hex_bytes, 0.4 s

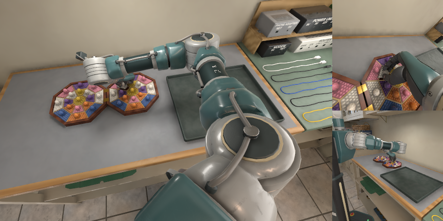R -199 500 469, -20 97 17, 57 -2 82, 8, tips 15 34 125, 24 56 125, 6 58 125, -10 43 56, -22 42 51. Base. Head -46 57. Camera 1344, 0 84 54, 100 0 0

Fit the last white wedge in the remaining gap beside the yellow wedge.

7698027FF8067647FDFFF800800800800800800800800800800800800800800800800800800800800
